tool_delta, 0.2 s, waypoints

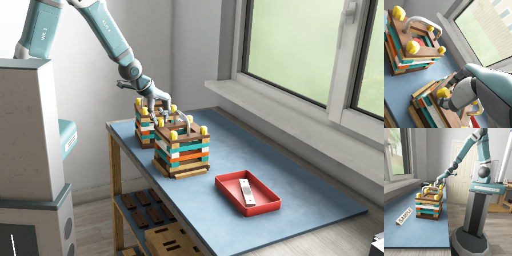R -97 536 1354, 10 99 -9, 74 -1 68, 14, tips 15 26 124, 16 67 125, 6 43 74. Base. Camera 714, 1 38 92, 100 -3 0

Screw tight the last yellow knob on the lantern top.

R501500500495482476486t501507499i501495499m500500499 B500500500
